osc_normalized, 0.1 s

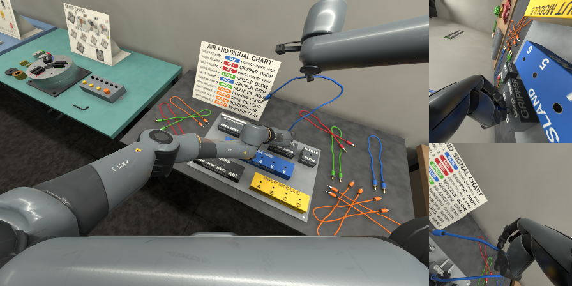R 601 -313 366, -11 -32 -94, 93 -36 1, 0, tips 17 36 108, 24 53 110, 6 45 64, -14 43 56. L 536 -293 82, 54 -30 -78, 28 95 -17, 5, tips 14 -36 123, 24 -54 123, 6 -61 124, -15 -74 121. Base. Head 0 57. Camera 116 3 715, 54 0 -84, 0 -100 0

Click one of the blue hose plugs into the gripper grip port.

[0.000, 0.000, 0.000, 0.000, 0.000, 0.000, 1.00, 0.000, 0.000, 0.000, 0.000, 0.000, 0.000, 0.000, 0.000, 0.000, 0.000, 0.000, 0.000, -0.003, -0.010, -0.008, 0.069, -0.014, 0.024, 1.00, 0.000, 0.000, 0.000, 0.000, 0.000, 0.000, 0.000, 0.000, 0.000, 0.000, 0.000, 0.000, 0.000, 0.000, 0.000, 0.000, 0.000]
